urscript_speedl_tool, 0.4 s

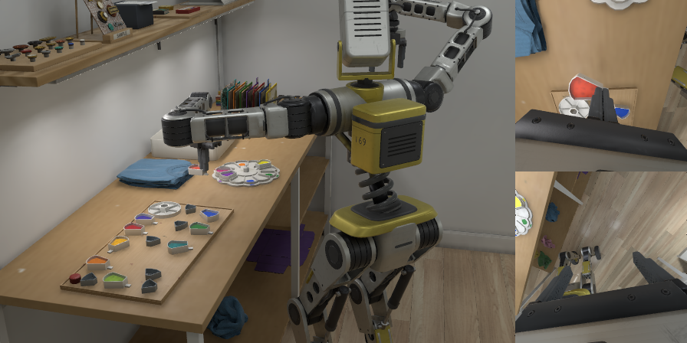R 424 434 2085, 0 100 0, 88 0 47, 110. L -182 685 1823, 0 100 -1, 85 -1 -53, 0. Base. Camera 1588, -1 36 93, 100 2 0

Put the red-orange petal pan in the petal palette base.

speedl(in_tool([0.000, 0.000, 0.000, 0.00, 0.00, 0.00]), a=5) # right
rq_move(0) # right
speedl(in_tool([0.259, -0.071, 0.000, 0.01, 0.00, 0.28]), a=5) # left
rq_move(255) # left
set_base([0.000, 0.000, 0.000])
